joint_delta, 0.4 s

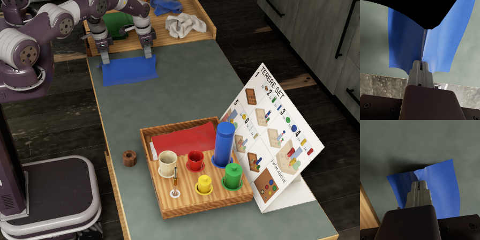R joints -38 82 -3 46 -5 49 41, 531 159 72, 12 1 -99, 0 -100 -1, 2. L joints -7 7 72 90 -9 5 16, 350 157 73, 10 0 -99, -1 -100 0, 2. Torso joints 721. Base. Camera 232 -1383 1158, 20 70 -68, 96 -26 2

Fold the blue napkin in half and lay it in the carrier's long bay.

R507399524593483469506498 L475430454562524546500499 B500500500
